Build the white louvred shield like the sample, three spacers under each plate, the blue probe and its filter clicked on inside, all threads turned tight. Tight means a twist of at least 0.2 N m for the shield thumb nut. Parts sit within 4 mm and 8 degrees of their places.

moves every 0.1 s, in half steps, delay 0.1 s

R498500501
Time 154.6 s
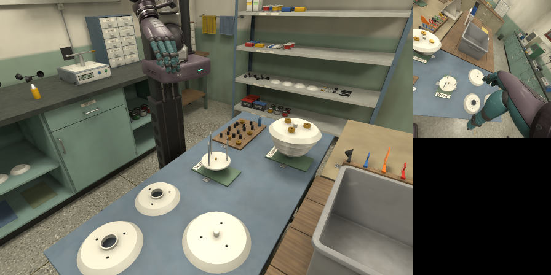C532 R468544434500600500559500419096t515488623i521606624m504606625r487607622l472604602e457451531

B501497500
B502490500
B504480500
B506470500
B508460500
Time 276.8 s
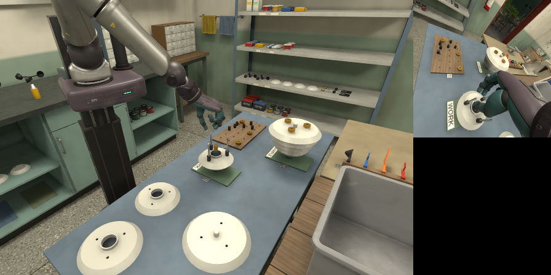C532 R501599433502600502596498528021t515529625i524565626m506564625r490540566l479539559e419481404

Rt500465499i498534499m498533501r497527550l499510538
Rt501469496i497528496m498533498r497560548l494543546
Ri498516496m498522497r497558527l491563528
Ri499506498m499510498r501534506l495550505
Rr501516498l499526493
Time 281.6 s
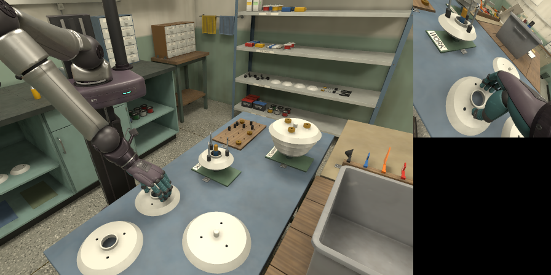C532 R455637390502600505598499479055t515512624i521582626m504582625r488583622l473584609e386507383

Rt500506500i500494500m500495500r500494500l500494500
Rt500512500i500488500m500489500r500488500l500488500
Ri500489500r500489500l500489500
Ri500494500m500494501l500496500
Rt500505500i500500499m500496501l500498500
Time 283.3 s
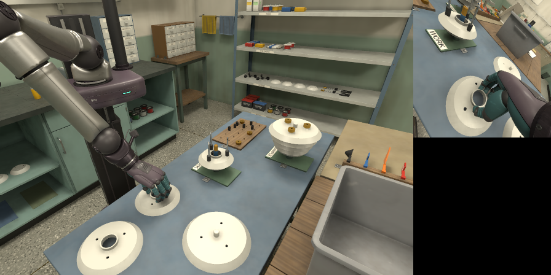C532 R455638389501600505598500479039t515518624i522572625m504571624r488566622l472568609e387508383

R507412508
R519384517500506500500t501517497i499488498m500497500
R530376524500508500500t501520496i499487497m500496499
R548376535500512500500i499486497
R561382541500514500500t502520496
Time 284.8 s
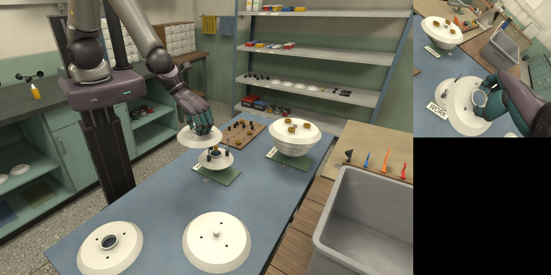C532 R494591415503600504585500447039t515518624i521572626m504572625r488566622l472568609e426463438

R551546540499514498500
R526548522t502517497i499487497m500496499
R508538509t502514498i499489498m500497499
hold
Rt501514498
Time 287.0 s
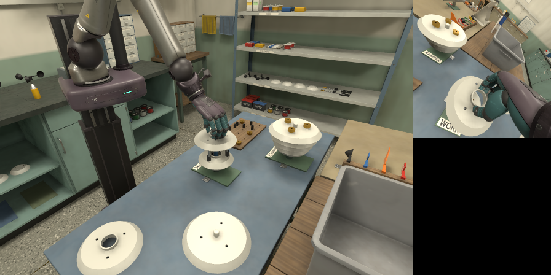C532 R505601423503600504580499440039t515518624i521572626m504572625r488566622l472568609e441470444

R498510501
R496508500
R497504499t500514498
hold
hold
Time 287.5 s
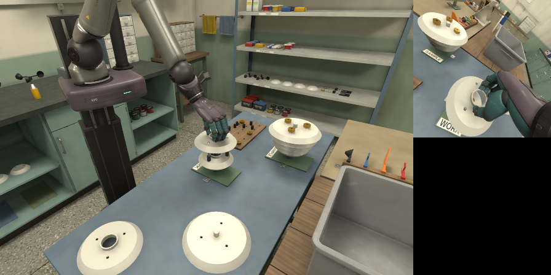C532 R505603423503600504580500441039t515518624i521572626m504572625r488566622l472568609e443471442

Rt500516498
Rt501518497i500487498m501496499
R496500500t501521496i500486497m501495499
R496506500m500495498
R496516500
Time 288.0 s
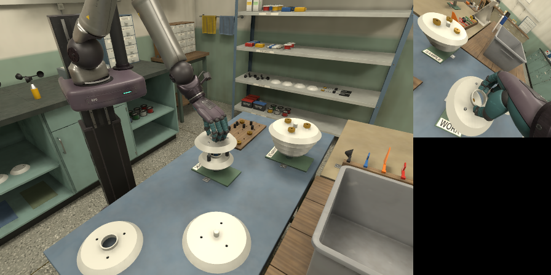C532 R505603423504600504580499441039t514518625i521572626m505572625r488566622l472568609e443471442

R498528501
R498540501
R498546501
R496548500
R497542502
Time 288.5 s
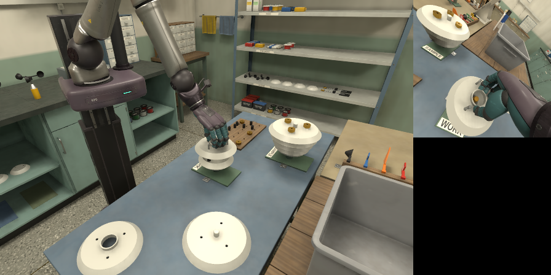C532 R505610423503600504580500441038t514518625i521572626m504572625r488566622l472568609e446476438

R496532500t502514497i499489497m500497499
R497518499
hold
hold
hold
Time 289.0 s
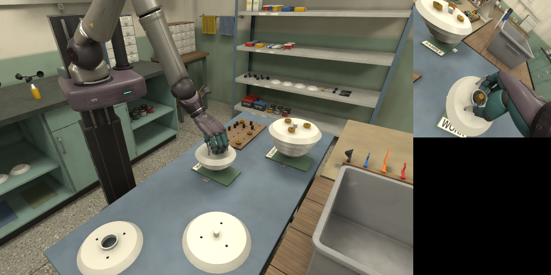C532 R505616423503600504580499441039t514518624i521572626m504572624r488566622l472568609e450481434

Rt501512498i500491498
Rt501504500i500497500m500499500
Rt500499500i500501500m500501500r500501500l500501500
Rt500497500i500503500m500503500r500503500l500503500
Rt500496500i500505500m500505500r500506500l500506500
Rt500496500
Rt500499500i500504500m500503500r500511500l500510500
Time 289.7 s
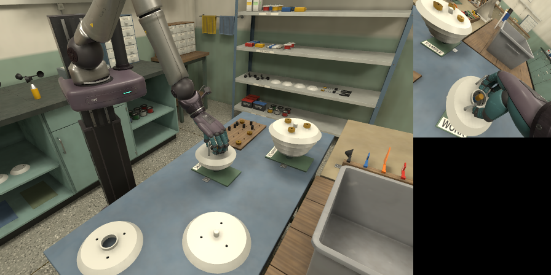C532 R505616423503600504580499441046t514514624i521576626m504575625r488569622l472571609e450481434

Rt500501500
Rt501500500i500503500m500504501r500508500l500508500
R498492501
R498482501
R497464502m500501500
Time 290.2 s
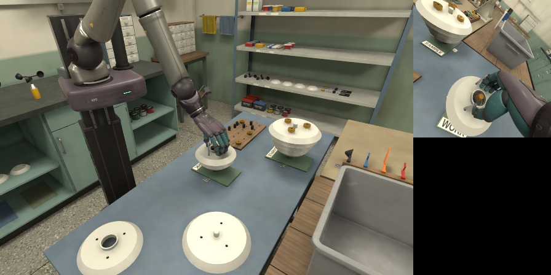C532 R505616423503600504580500441052t515513624i521581626m504580625r488581622l472583610e450481434

R496444500
R497432499
R497428499
R498440501
R497456499
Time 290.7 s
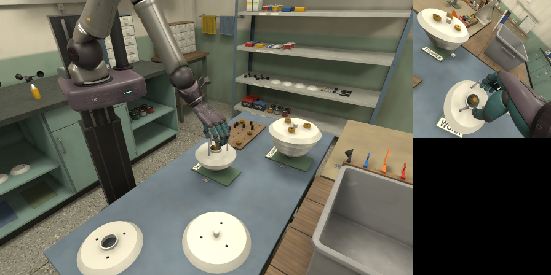C532 R505605423504600504581499441053t515513624i521581626m504581626r488582622l472584610e444473440

R497476499
R497488499
hold
hold
hold
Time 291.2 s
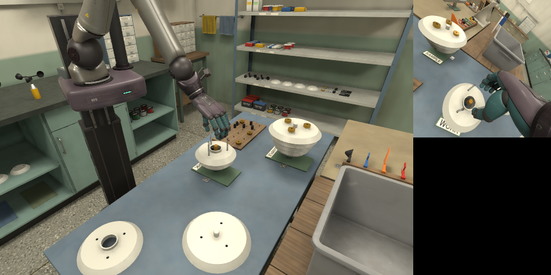C532 R505599423503600504581500441053t515513624i521581626m504581626r488582622l472584610e441469445

Ri500501500
Rt500495501i500507501m500503500r500495498l501499500
Rt500486501i501514501m501511501r500479489l502485499
Rt500480499i502520498m502519500r502462469l505465487
Rt500482497i502515498m502521499r502466454l506459465
Ri502510498r502483459l504474457
Rt500494499i501504499r501497477l501492467
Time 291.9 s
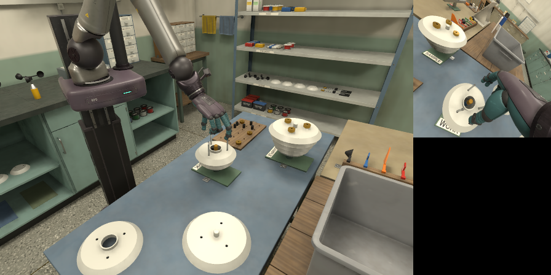C532 R505599423503600504580500441092t515493624i523602625m505600626r489543590l477547594e441469445

Rl500499487
Rl501500498
Rr500500499l501500498
hold
Rt500502500i500501500m500498500l500501497
R501496506500498500500t500512501i500490500m500487500
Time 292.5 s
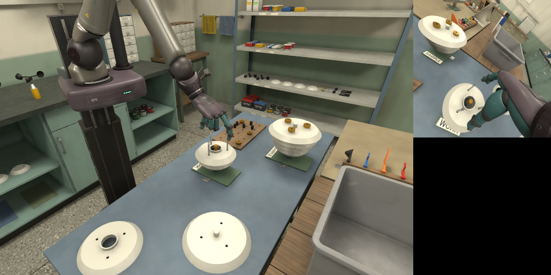C532 R505599423503600504580499441096t515487623i524603625m506606625r490540566l479538561e441469445

R505490513500494500500t500513501
R517490534500486500500t500513501i500490499m500488500
R530492557500476500500i500490500m500488501
R547502582498466501500i500488500m500488500
R556510597498460501500i500488500m500488500
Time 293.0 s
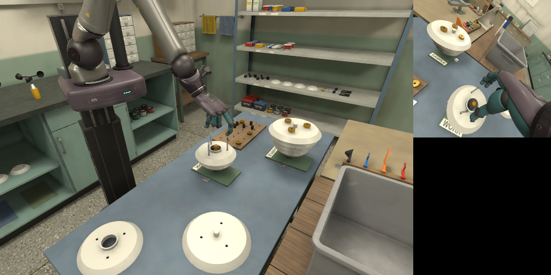C532 R508598427503600504584500446071t515503626i523589625m506589625r490540566l479539560e441469447

R563518607498456501500t500503499i500489500m500488500
R564524611498456501500t500509500i500488500m500488500
R564526611498454501500t500511500i500488500m501488500
R564528611499454498500t500510500i500494500m501495500
R564532611499454498500t500510500i500495500m500495500
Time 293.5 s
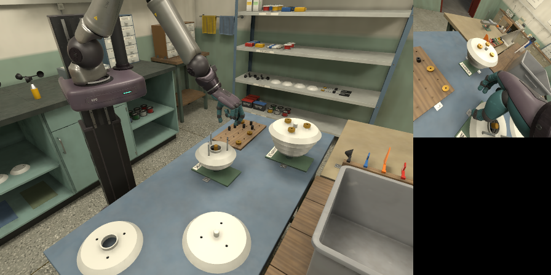C532 R523603451500600503598501478039t515514625i524567626m506568626r490540566l479539560e451476452

R564534611499454498500t500511500
R564538611499454498500t500509500i500499500m500499500
R563540609499456498500t500506499i500496499m500496499r500501499l500500499
R563544607499456498500t500505500i500499500m500499500r500501500l500499500
R562546605497456499500t500507498i500497499m500497499r500500499l500500499
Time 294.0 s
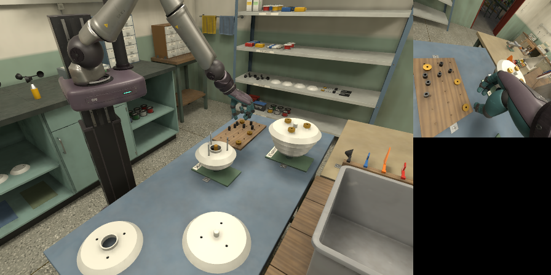C532 R536610472500600502600500508023t515526625i524564625m506564625r490540566l479539559e460485455

R560550604497456499500t501514496i499495498m500494497r500500497l500500498
R559556602499458498500t499500500i500501500m500501500r500500501l501500500
R552564590499462498500t499496501
R544570576499468498500t499494502r500500502
R529564555500478500500l500500501
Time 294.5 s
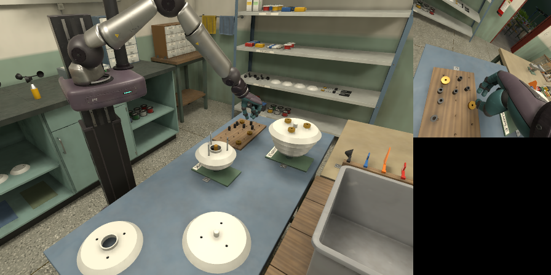C532 R549622494499600500592501539015t515532624i523562625m506562625r490540566l479539559e471502461

R516552532502488499500
R505532513
hold
hold
hold
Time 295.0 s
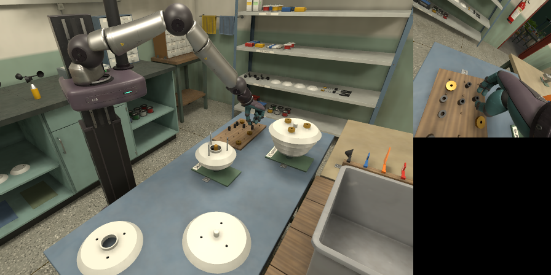C532 R553632501499600500588500548018t515530624i524563625m506564625r490540566l479539560e475515462

hold
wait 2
R498508501
R498518501499498498500t500505500i500496500m500496500
R498528501
R497526499t500505500i500496500m500495500
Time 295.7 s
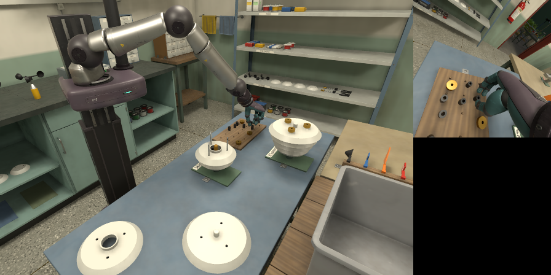C532 R553634501500600500587500548014t515532624i524561625m506562625r490540566l479539560e476516462

R497518499t500504500i500496500m500495500
Rt501502500i500499500m500499500
Rt501506498i499498499m500498499r500500498l500500498
Rt501510496i499496498m500497498r500500497
Rt501510496l501500497
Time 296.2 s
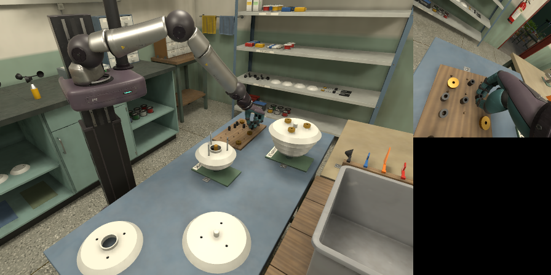C532 R553637501500600500587500549006t515537624i523559625m506558625r490540565l479539559e476519462

Ri499495498m500496498r500500497
R497492499r500500497l501501497
R497480499t500508498r500500497
R493458495500502500500r500500497l500500498
R486434487r500500497l500500498
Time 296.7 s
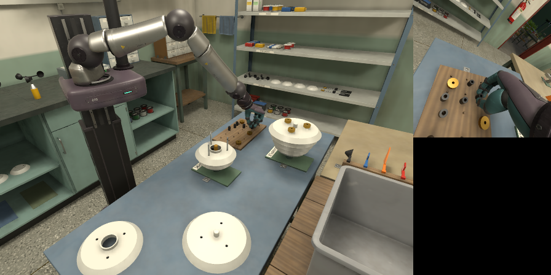C532 R553636501500600500587500549005t515537624i523558625m507558624r491540561l479540555e476519461

R472418468500504500500
R457412444500504500500t501509497r499501498l500501498
R440416424500506500500
R429424412500508500500
R424434408502508499500r500501499l500501499
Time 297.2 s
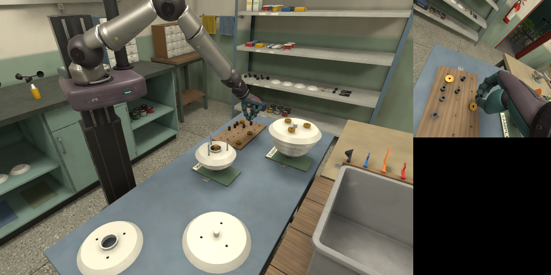C532 R544618489501600500589499545005t515538624i523558625m507558624r490541557l479540552e468499451

R422440404502510499500
R421446402502510499500
R420450401499508498500r500501499
R420454401499508498500
R419456399500508500500
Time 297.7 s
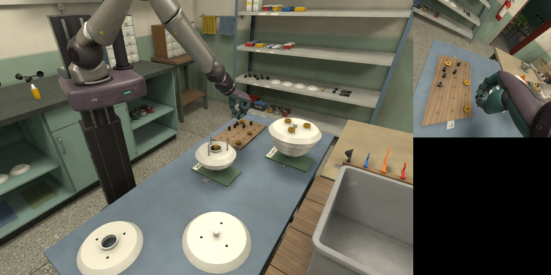C532 R530608471502600501592498539005t515538624i523558625m507558624r490542556l478541551e456488436

R419458399500510500500
R418462397500510500500
R418466397502510499500
R417470395502510499500
R422476400502508499500
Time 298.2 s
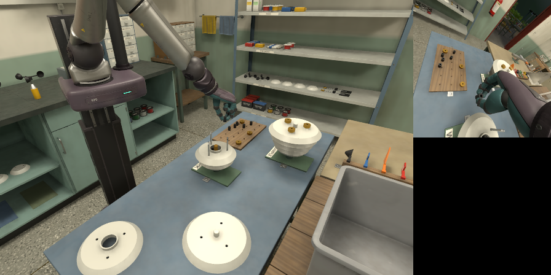C532 R513599449503600501594497533005t515538624i523558625m507558624r490542556l478541551e437480419

R428486410500508500500
R445498432500506500500
R464510458
R482514480
hold
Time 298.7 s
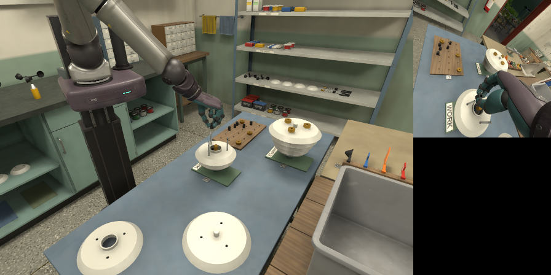C532 R501598433503600501596496528005t515538624i523558625m507558624r490542556l478541551e420479407

hold
hold
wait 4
R497502499
R495506499498500501500
R495512499
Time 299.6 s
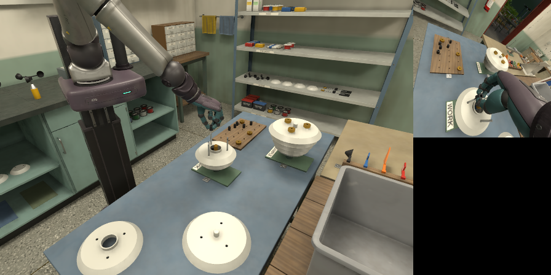C532 R501599433503600501596497528005t515538624i523558625m507558624r490542556l478541551e420480406

R495516499
R497524499
R497534499
R498550501
R498560501
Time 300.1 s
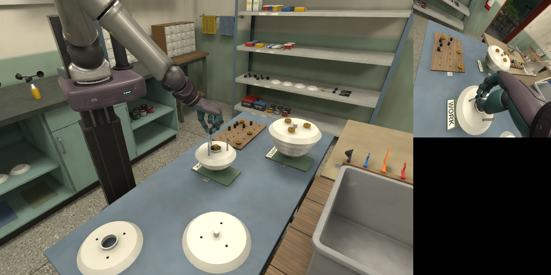C532 R501604433502600500596498528005t515538624i523558625m507558624r490542556l478541551e422483404

R498556501
R497540499
R497522502
hold
hold
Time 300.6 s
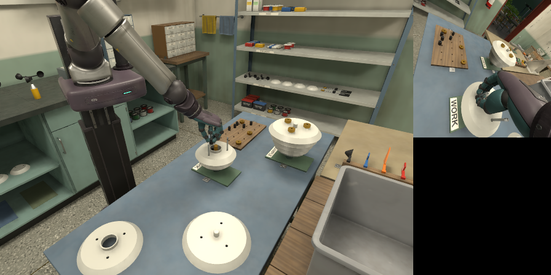C532 R501614433502600500596498528005t515538624i523558625m507558624r490542556l478541551e427492399

R497498499
hold
R497498499
Rt500504499i500498500m500498500
Rt501500500i500499500m500499500
Rt500498500i500502500m500502500
Rt500498500
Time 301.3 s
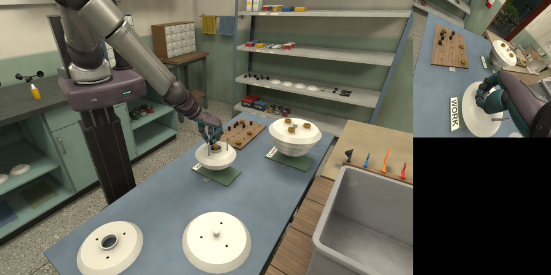C532 R501614433503600500596497528006t515537624i524559625m507558625r490542556l478541551e426492399

Ri500502500m500502500
Rm500501500
R498492501t500496500i500502500m500503500r500500501l500500501
R498480501m500503500r500500503l500500503
R498458501t500496500i500502500m500503500r500499503l500499503
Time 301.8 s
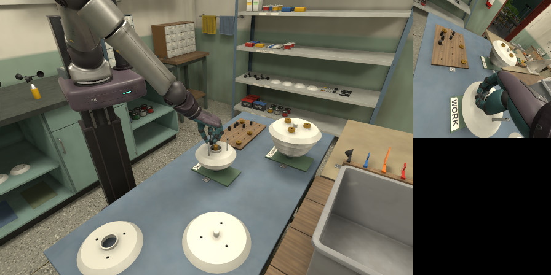C532 R501614433502600500596498528012t515534624i524561625m507561625r490542556l478541551e426492399

R496432500r500498507l501498505
R498424504l500499503
R502430508l500500503
R513454527500498500500r500500502l500500502
R529476555501494502500r500500502
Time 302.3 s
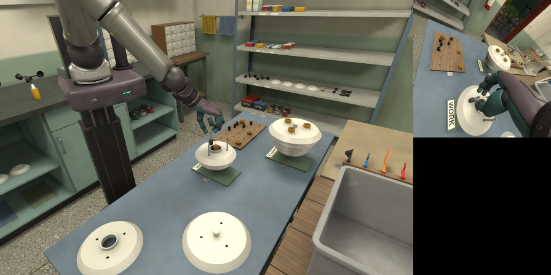C532 R501602433503600500596497528018t515531624i524563625m507564625r490540564l478540557e422482405

R545496583501492502500
R557510603501490502500l501500501
R565520613500488500500
R565526617500488500500
R565530617500488500500l500499501
